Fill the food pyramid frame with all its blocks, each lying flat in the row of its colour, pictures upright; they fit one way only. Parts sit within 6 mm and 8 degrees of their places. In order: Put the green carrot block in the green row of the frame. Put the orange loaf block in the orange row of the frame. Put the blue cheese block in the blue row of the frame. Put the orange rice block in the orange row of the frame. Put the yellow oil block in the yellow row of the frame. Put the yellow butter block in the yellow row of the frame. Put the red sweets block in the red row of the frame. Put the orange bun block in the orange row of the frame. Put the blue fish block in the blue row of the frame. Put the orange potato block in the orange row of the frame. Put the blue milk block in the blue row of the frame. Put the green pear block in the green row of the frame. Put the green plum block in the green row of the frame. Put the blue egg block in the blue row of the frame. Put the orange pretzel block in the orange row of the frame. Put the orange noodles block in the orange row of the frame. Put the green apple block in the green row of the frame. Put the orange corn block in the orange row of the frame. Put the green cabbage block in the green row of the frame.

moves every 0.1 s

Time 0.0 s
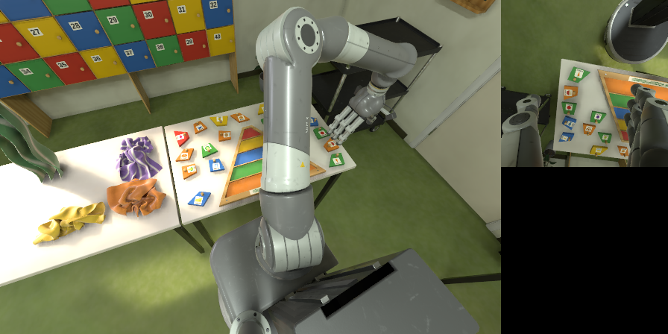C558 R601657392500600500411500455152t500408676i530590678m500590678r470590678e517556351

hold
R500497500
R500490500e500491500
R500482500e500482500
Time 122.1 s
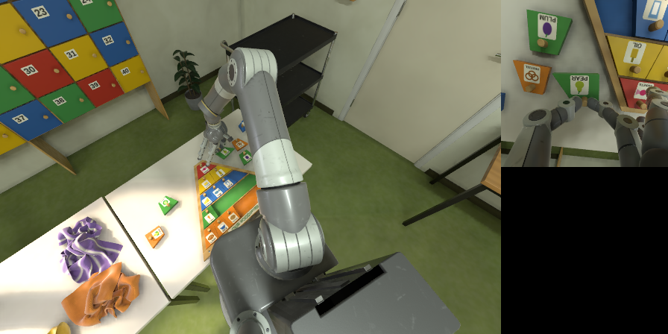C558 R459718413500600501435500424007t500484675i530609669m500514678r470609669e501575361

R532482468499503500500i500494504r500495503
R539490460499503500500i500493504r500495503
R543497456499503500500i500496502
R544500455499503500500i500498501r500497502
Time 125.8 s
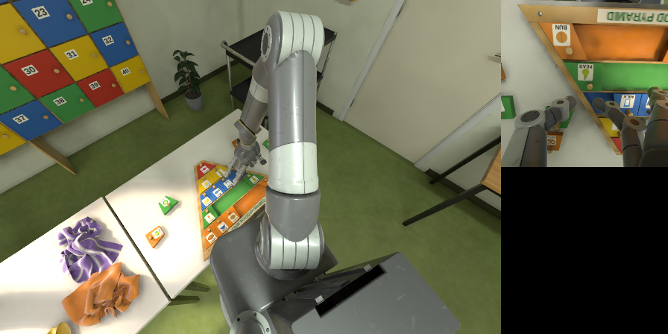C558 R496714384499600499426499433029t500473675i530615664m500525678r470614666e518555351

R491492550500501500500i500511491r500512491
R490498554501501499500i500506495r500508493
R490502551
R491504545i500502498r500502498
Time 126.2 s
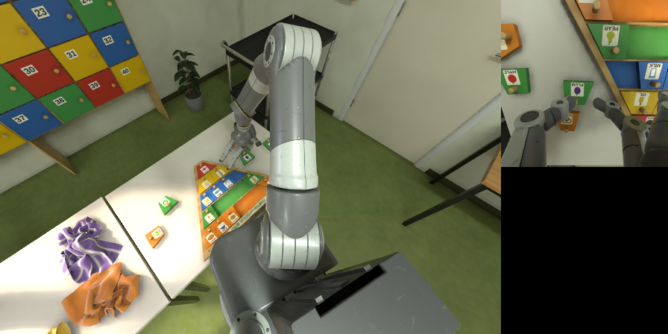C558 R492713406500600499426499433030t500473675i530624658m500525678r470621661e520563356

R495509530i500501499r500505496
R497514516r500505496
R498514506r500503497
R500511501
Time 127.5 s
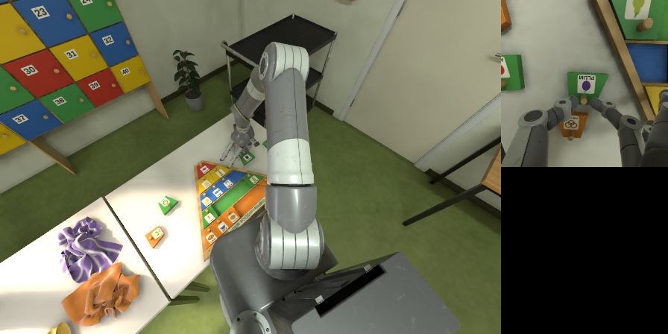C558 R490726413500600499426500433017t500478676i530624657m500519678r470622660e518575363

R500506500m500494500
Rt500505500m500494500
Rt500506500m500494500
R500500500t500504498m500494497
Rt500512495i500494505m500481491r500499500
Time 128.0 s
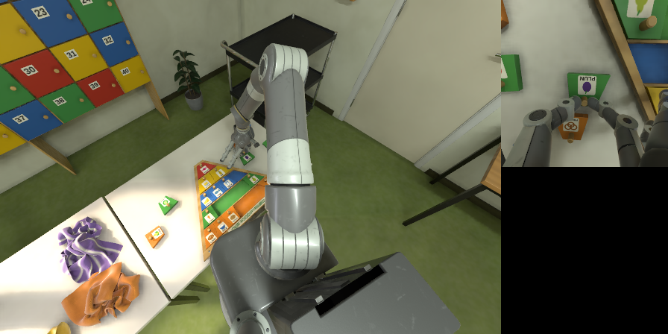C558 R490727413500600500426500433009t500482677i530624657m500515679r470622660e518577364

Rt500519491i500493506m500470484r500496503
Rt500521490i500492506m500468483r500493505
R500499500t500521490i500492506m500468483r500494504
R500493500t500521490i500492506r500497502
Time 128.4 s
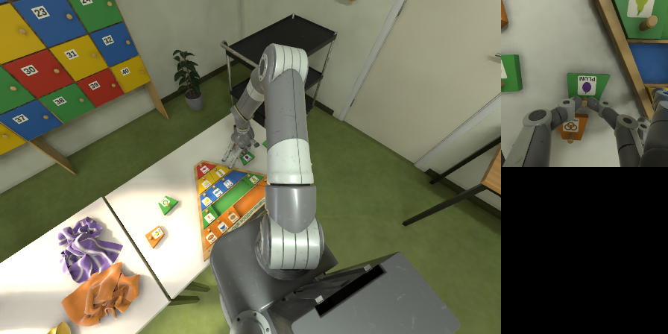C558 R490727413500600500426500433007t500484675i530617663m500513678r470611668e518577364

R500485499i500492505r500499500
R500477496i500492505
R499473489i500492505r500502498
R498476475i500492505
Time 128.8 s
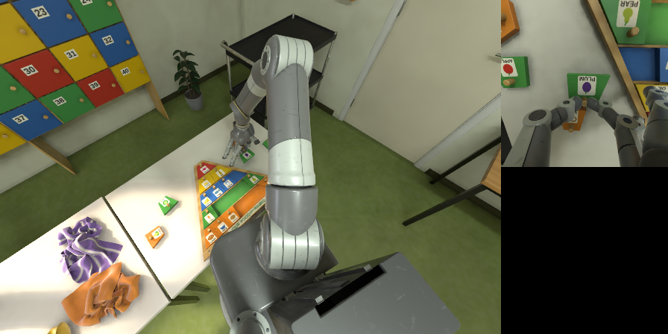C558 R490718411500600500426500433007t500484675i530606670m500513678r470603673e519569360

R496482461500499500500i500492505e493470481
R495490452i500492504e490473481
R495497448499499500500e488478483
R495500446
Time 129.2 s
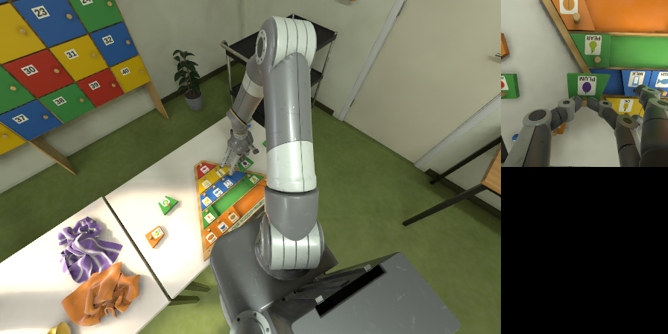C558 R488713391500600500426500432007t500484675i530597675m500513678r470602674e515557352

R495500447
R495501450499499500500
R496504456
R497510470
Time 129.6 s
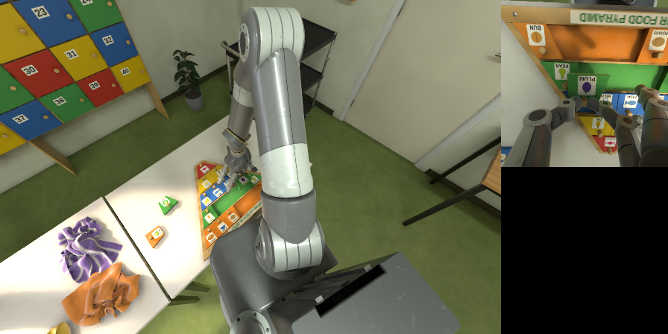C558 R486714370499600500427500432007t500484675i530596676m500513678r470602674e507551346

R498516484
R499516494498499500500
R500513499
hold
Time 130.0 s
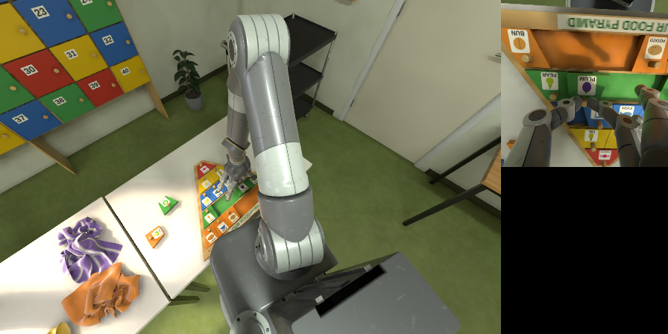C558 R486720365500600498428498431007t500484675i530596676m500513678r470602674e502555348

R500502500
hold
hold
R500500500501500501500
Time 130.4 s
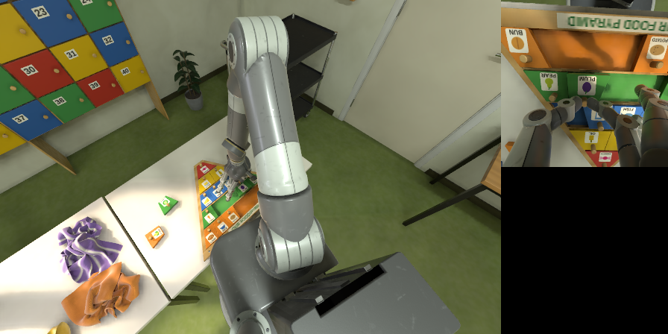C558 R486721365500600498428498431007t500484675i530596676m500513678r470602674e502556349

R501500500
R502501500500501502500
R501503501
R501505500
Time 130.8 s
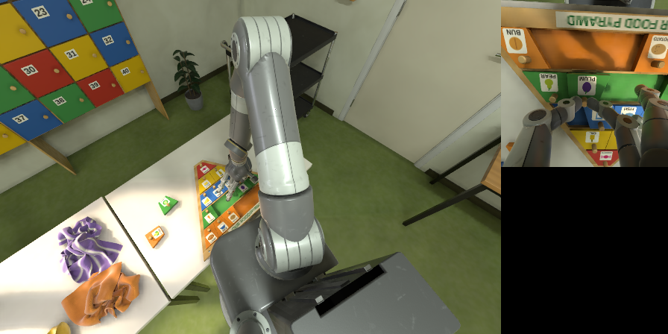C558 R486721366497600499427497432007t500484675i530596676m500513678r470602674e504556350

R500505500
R500505500
R501505500
R501505501
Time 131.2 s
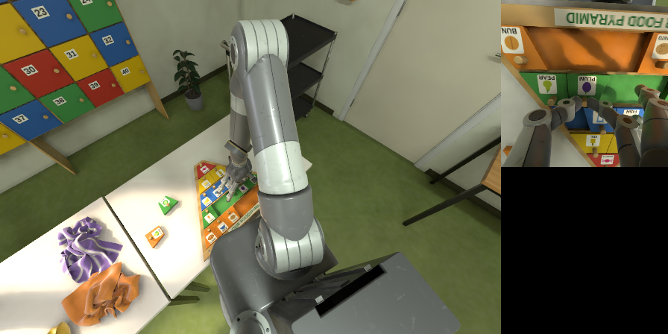C558 R486723366497600499427497432007t500484675i530596676m500513678r470602674e503558351

R500503501
hold
hold
R500501500t500513495i500499500m500479491r500504498
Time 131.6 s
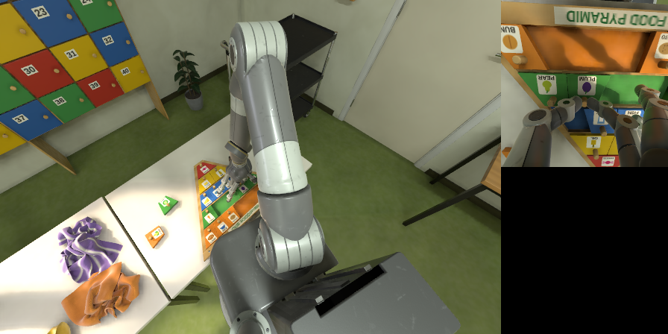C558 R486725366497600499427497432007t500484675i530596676m500514678r470602674e502559351

Rt500502499i500499500m500496499r500501500
R500501500t500499500i500501500m500501500
R500500500t500497500i500501500m500502500
R500495500t500496500m500503500
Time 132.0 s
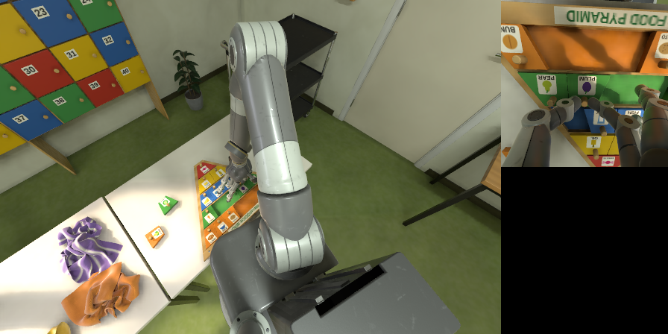C558 R486724366497600499427497432012t500481676i530596676m500516679r470601675e502559351

R500489500t500494500i500505498m500506500r500505497
R500481502500503500500t500491500i500516491m500510499r500513491
R500476506500510500500i500517490m500508499r500518487
R501479515499523500500i500516490m500505500r500513491
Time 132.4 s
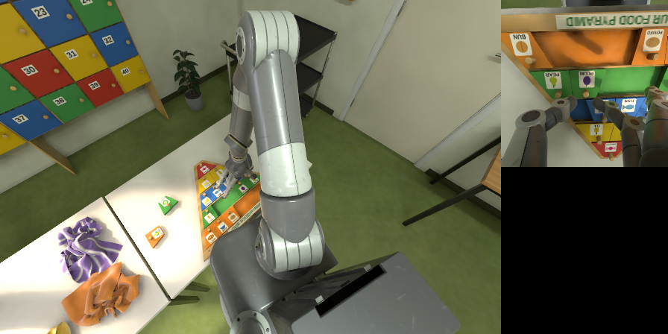C558 R486716368497600499420497440028t500473676i530611668m500525678r470611668e506553348

R500485524499535500500i500514490r500510493
R500493530499543499500i500510492r500505496
R500498533498548499500i500506494r500505495
R500500534498549500500i500504496
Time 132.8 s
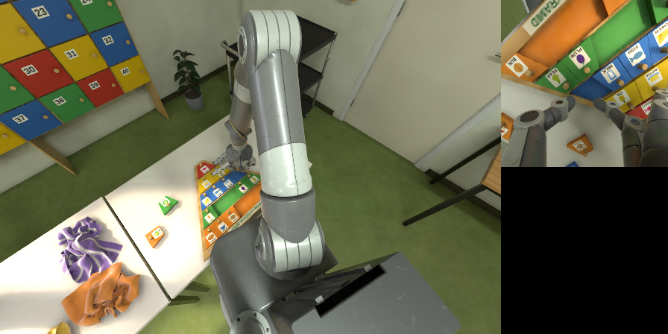C558 R486713381497600499400498505031t500472676i530621661m500526678r470616664e507553347

R501500534499549500500i500505496
R500500533500548500500i500503497r500505496
R499500533499548500500i500504496
R500500534499549500500r500504496e482511505
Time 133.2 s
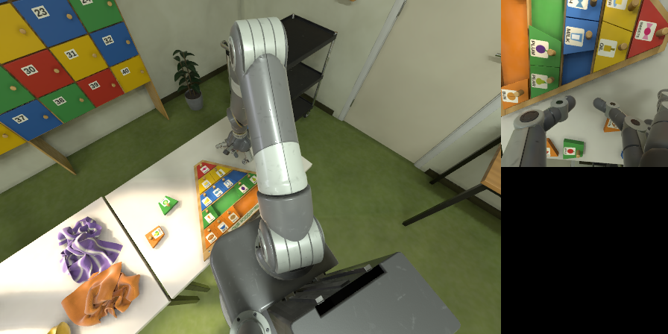C558 R486713396497600499431498572031t500472676i530624658m500526678r470620662e502557350

R501500534500549501500r500505496e481512504
R500499533500548501500r500505496e483512504
R500500533500548501500r500505496
R500500534500549501500r500504496
